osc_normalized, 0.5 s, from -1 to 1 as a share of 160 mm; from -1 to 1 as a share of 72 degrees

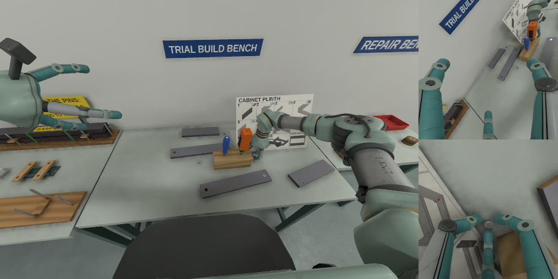R 573 -290 15, 0 0 -100, -58 82 0, 28, tips 0 -22 146, 19 11 147, -19 11 147. L 417 253 445, 72 -44 -54, -54 -84 -3, 142, tips 0 82 147, 71 -41 147, -71 -41 147. Base. Camera 106 -5 622, 70 -5 -71, -7 -100 0

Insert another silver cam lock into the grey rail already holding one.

[0.004, 0.000, 0.034, 0.000, 0.000, 0.000, 0.74, 0.000, 0.035, 0.000, -0.023, -0.018, -0.001, 0.030, -0.018, -0.002, 0.002, 0.000, -0.001, 0.000, 0.000, 0.000, -1.00, 0.000, 0.000, 0.000, 0.000, 0.000, 0.000, 0.000, 0.000, 0.000, 0.000, 0.000, 0.000]
